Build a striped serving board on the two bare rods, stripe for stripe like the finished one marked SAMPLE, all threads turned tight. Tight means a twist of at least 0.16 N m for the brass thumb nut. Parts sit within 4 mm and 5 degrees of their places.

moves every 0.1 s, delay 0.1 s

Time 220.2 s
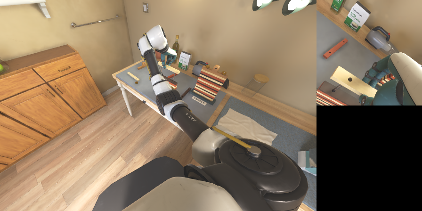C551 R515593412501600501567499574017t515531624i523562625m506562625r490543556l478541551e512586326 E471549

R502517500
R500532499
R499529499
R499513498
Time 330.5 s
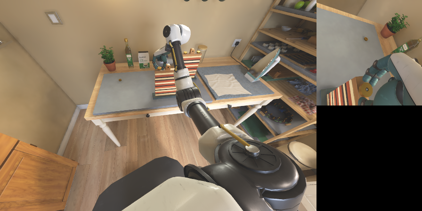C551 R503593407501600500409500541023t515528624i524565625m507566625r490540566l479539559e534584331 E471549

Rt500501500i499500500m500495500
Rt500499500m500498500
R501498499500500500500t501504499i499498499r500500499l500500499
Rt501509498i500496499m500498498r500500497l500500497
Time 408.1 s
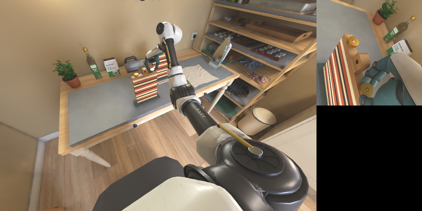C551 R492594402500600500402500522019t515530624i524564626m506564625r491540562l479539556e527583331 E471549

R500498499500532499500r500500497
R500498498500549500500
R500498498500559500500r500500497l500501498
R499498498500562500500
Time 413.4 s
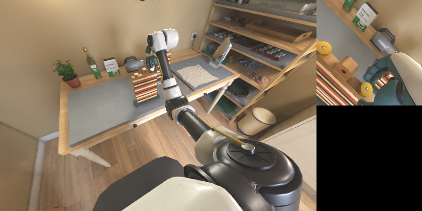C551 R492594402500600500435500576035t515522624i524572626m506572625r490540565l479539558e522594325 E471549

Rl500500502
R499498498500497500500t500503500i500498500m500499500l500500501
R500499499500490500500t501511498i499494499m500495499r500500498l500500499
R500499499500483500500t500505499i500497499m500498499r500499500l501500500
R500498499500480500500t501512498i499494499m500494499r500500498l500501498
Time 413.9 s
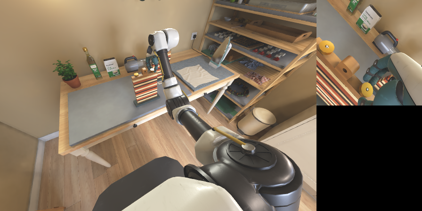C551 R492594402500600500427500568025t516529623i523567625m506569624r490540565l479539558e524593326 E471549

R500498499501479500500t499495502i501503501m500501501r500500501l500500501
R499498499501480500500t499493502
R499498499500484500500t500502500i500498500m500499500
Rt502525492i498487497m500488496r500500498l500500499
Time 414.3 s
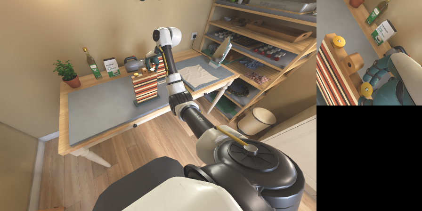C551 R492594403500600500412500547029t515525625i524569626m506569625r490540566l478539559e526589328 E471549

Rt505541482i497479493m500481492r500500497l501500497
Rt500499500i501500500m500501501r500500501l500500501
Rt501515496i500492498m500494498r500500501l501500500
Rt503530487i498484495m499486494r500501498l500501499
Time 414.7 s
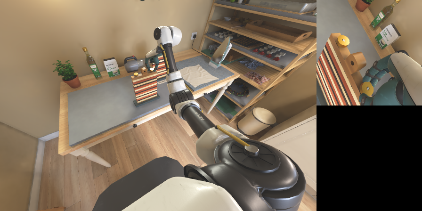C551 R492594402500600500411500545020t515530624i524565625m506566625r490540565l479539559e526588329 E471549

Rt505541479i497479492m499481491r500500497l501500497
Rm499481491r500500497l501500497
Rt505540479i497478492m499479491r500500497l501501498
Rt503533484i497482493m500482492l500501498
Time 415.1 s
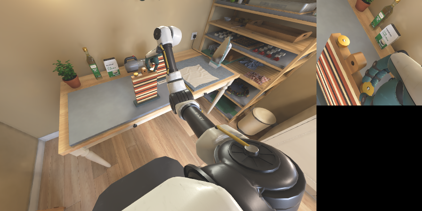C551 R492594402500600500411500545016t516533623i524564625m505565624r490540561l479539555e526588329 E471549

R500498498500502500500t502527488i498485495m501486494r500500497l500500498
R500498498500505500500t502526489i498487495r500501497l500500498
R500498498500508500500t502525490i498487496m500488495l500501498
R500498498501510500500t501524490i498488496r499501498l500501498
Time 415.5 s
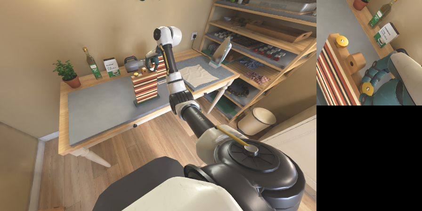C551 R492594402500600500413500550017t516532624i524564625m506565624r490541558l479540553e526589328 E471549

R500498498501511500500t502523491i498489496r499501498
R500498498500511500500m499488495l500501499
R500498499500510500500r500501499
R500498499500510500500t503524491m500487495r500501499
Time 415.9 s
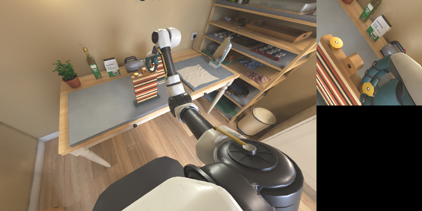C551 R492594402500600500421500562017t515532624i524564625m506565625r490542556l478542551e525592327 E471549

R500498499500510500500t504527489i497487496m500486494
R500498498500511500500t505531486i497485495m500483493
R501498499500511500500t506535484i497483494m499482492
R501498499500510499500t506536482i497482493m499481491
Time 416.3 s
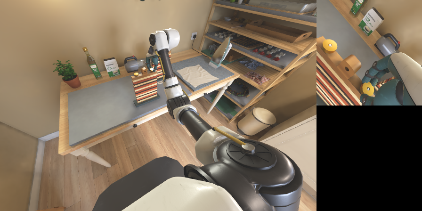C551 R492594402499600500431500572017t514532623i524563625m507566625r490543556l478542551e524594325 E471549

R501498499500510499500t507535483
R500498498500510500500i497484494
R500498498500511500500t508534484m498482492
R500498499500511500500t509533485i498486495
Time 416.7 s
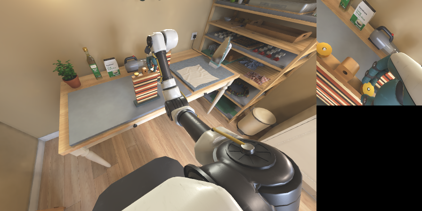C551 R492594402500600500441500580017t512532624i524562625m507566625r490543556l478542551e522595324 E471549

R500498499500509500500t505517495i499493498m499491497
Rt501500500i500501500m501500500
Rt500498500i499503500m501502500
Rt500496500i499505500m500504500
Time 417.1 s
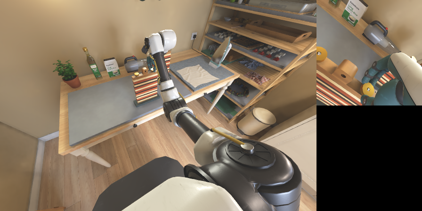C551 R492594402499600500447500585021t512530624i524564625m508567625r490543556l478542551e520596323 E471549

Rt501491500i499508500m500507500r500499502l500499501
Rt502491500i500508500m499506500r500497503l500499503
Rt502494500i500505500m499501500r500498506l500499503
Rt502499500i500501500r500499504l501498505
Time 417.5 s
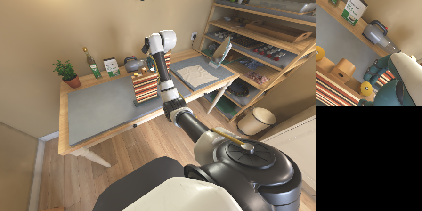C551 R492594402500600500447500585037t514521624i524573625m507573625r490540559l478541553e520596323 E471549

Rr500500503l500500503
Rr500500502l500500503
Rr500500502l500500502
Rr500500502
Rr500500502l501500501
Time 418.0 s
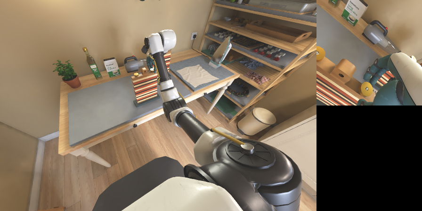C551 R492594402500600500447500585035t515522624i523572625m507572625r490540564l478540558e520596323 E471549

R499498498501499500500t500499500i500501500r500500503l501499502
R499498499501494499500t501507499i500498500m500497499r500500501l501500501
R500498499500489499500t500502500m500499500r500500501
R500498499500484500500t501510498i500496499m499495499r500500499l500500499
R500498499500482500500t500498501i500499501m500500501r500500501l500500501
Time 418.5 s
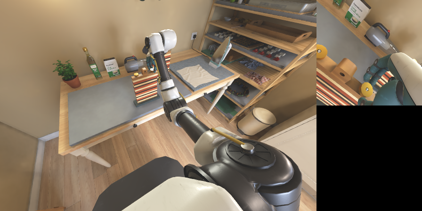C551 R492594402500600500439500580030t515525624i523571625m507570625r490540566l479539559e522594324 E471549

R500498499500483500500t500507499i500497500m500497499r500500499l500500499
R499497499500485500500t499495501i500501501m500502501r500500501l500500501
R499498498500490501500
hold
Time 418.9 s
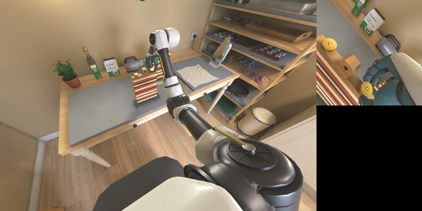C551 R492594403500600500423500564027t515527624i523569625m506568625r490540566l479539559e525592326 E471549

R500499498500499500500
Rt500504500i500494500m500495500
hold
Ri500494500m500495500
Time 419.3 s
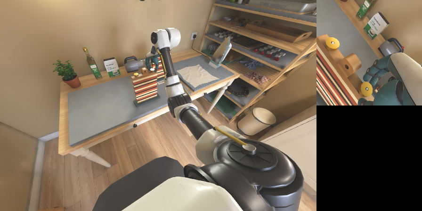C551 R492594402500600500422500563027t515526624i523567626m506567625r490540566l479539560e525592327 E471549

Rt500504501i500495500m500495500
Rt500499500i500498499m500498500
Rt502516495i499491497m500493497r500500498l500500498
Rt504532487i498484494m499487493r500500497
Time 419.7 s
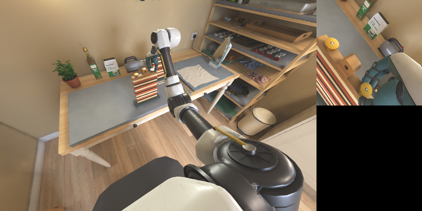C551 R492594402500600500422500563020t515528624i524563625m506563625r490540566l479539560e525592327 E471549

Rt505540481i497480492m499483491l501500497
Rt506539480i496479491m499482490r500500497l501501497
R499497498t507539481i496477491m500481491r500500497
R499497498500501500500t507532486i497480493m500484493r500500497l501500498
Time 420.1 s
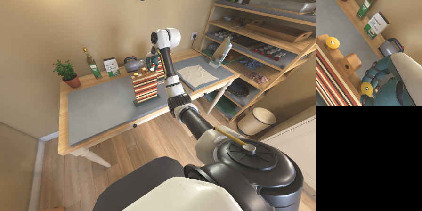C551 R492594402500600500422500563016t513531623i524563625m506562624r490540562l479540556e525592326 E471549

R499497498500504500500t506529488i497482494m499486494r500500497l500500498
R499497498500507500500t506527490i496485495m498488495l500500498
R499497498500510500500t506519494i497489496m500492497r500501497l500500498
R499497498500511500500t508518494l500501498
